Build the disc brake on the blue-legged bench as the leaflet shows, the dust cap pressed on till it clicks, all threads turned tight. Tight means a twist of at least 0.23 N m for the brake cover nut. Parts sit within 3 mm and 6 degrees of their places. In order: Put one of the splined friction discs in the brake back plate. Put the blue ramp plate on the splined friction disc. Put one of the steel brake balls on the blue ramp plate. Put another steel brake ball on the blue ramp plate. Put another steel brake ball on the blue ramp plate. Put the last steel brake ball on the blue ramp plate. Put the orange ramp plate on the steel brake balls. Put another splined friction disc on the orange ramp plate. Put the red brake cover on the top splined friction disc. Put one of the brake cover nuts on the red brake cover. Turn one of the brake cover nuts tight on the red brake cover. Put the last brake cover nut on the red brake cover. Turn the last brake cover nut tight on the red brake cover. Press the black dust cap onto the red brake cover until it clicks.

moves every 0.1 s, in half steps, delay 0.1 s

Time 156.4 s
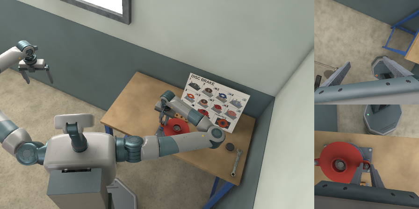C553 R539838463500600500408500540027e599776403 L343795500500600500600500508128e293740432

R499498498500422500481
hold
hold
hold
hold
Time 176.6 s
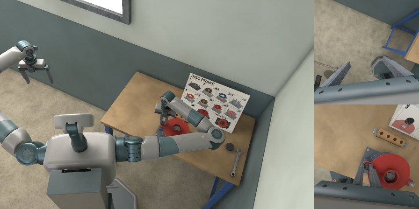C553 R539838463500600500598500479018e599777403 L343795500500600500600500508128e293740432

R502498499500536500500
R501498497500536500500
R501498497500534500500
R501498497500534500500
R501498497500536500500
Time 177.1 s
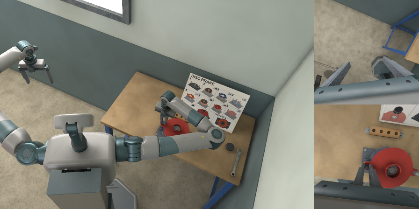C553 R539838463500600500589500455016e599777403 L343795500500600500600500508128e293740432

R501498497499538498500
R499498498500500500500
hold
hold
hold
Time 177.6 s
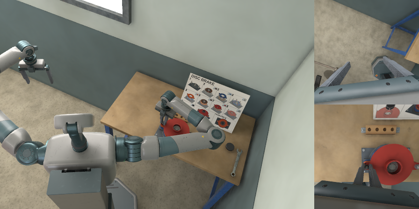C553 R539838463499600500584500446016e599777403 L343795500500600500600500508128e293740432

hold
R499498498500510500500
R499498498500520500500
R499498498500530500500
R499498498500498500500
